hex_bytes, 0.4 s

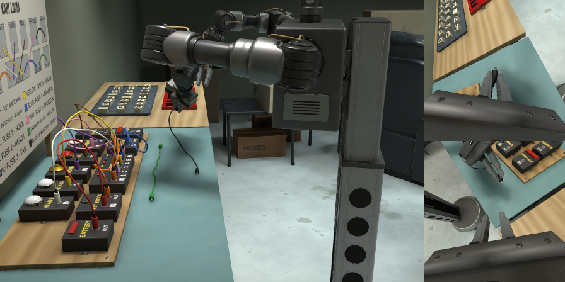R -40 356 1898, -22 76 -61, -94 0 34, 23. L -126 419 1758, -18 71 68, 76 54 -36, 12. Base. Camera 536, 0 30 95, 100 1 0

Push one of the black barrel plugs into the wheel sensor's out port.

800800800800800800CB86006A96068826E5D88FFF800800800
